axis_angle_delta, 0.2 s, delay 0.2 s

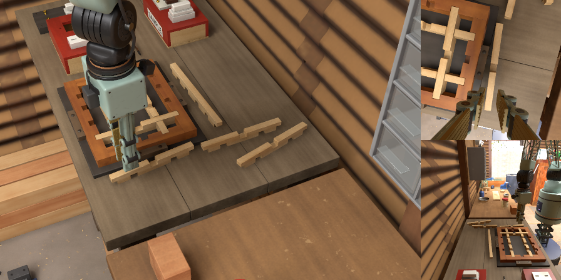R 461 376 71, 0 0 -100, 10 -99 0, 25. Camera 282 -473 955, 29 65 -70, 91 -41 -1

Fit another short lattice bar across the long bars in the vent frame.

position: 0.0 0.0 -3.0
